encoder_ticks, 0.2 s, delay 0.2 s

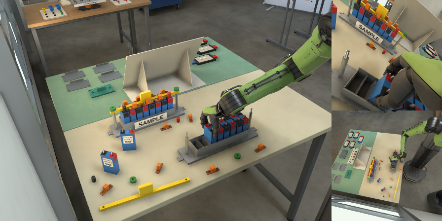R joints -24 40 114 -90 97, 299 -429 99, -1 1 -100, 18 -98 -1, 51, tips 16 14 124, 24 80 125, 6 80 125, -10 43 56. Torso joints 867. Base. Camera 686 395 879, -20 -77 -60, -96 27 -4
1776,2505,3350,1027,3151,51,16,14,124,24,80,125,6,80,125,-10,43,56,867,0,0,2048

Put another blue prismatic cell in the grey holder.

1777,2505,3350,1026,3151,60,16,9,124,24,85,125,6,85,125,-10,42,56,867,0,0,2048
